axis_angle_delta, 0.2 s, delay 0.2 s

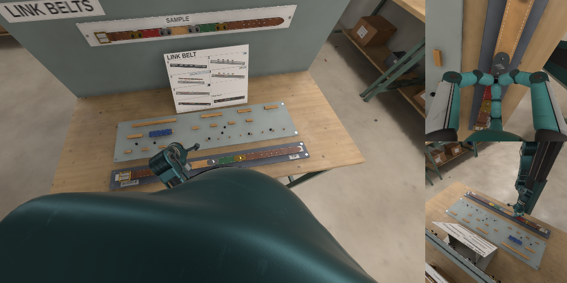R 273 238 43, 1 0 -100, -97 -23 -1, 7, tips 0 -14 136, 12 7 136, -8 4 135. Base. Head 19 62. Camera 90 20 743, 44 15 -89, 33 -95 0

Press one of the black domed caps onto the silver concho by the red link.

position: -0.3 -0.1 -0.1; rotation: -0.45 0.88 0.13 0.3; gripper: 0.0; thumb: 0.0 0.5 -0.3; index: -0.8 -0.3 -0.6; middle: 0.4 -0.2 -0.2
base: 0.0 0.0 0.0
head: -0.1 0.0
